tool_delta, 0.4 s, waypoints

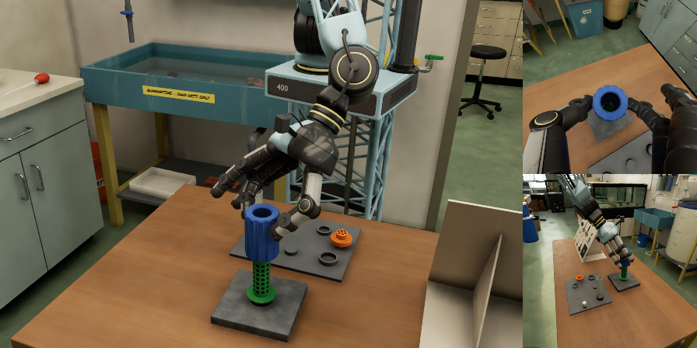R 7 427 685, -53 74 -41, -64 -3 76, 51, tips 0 -38 175, 30 94 176, 0 36 177, -30 94 176. Camera 1477, 0 45 89, 100 0 0

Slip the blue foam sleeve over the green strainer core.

R477499525500500500485t500526492i500500500m500461486r500500500
